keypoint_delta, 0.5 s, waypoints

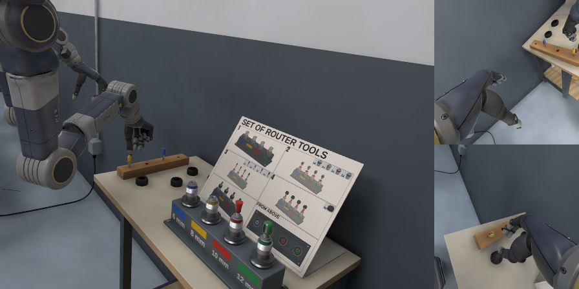R -234 417 1034, 0 100 -1, 24 1 97, 30, tips 15 25 124, 24 69 125, 6 69 125, -10 40 66, -22 40 59. L -456 311 1253, 0 100 0, -89 0 -45, 96, tips 15 12 123, 21 -106 124, 4 -106 125, -13 -107 122, -28 -104 102. Base. Camera 529, 4 34 94, 99 -11 0

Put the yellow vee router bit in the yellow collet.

R477512523503500506497499499t500499500i500501499m500500499r500500500l500500500 L500500500 B500500500
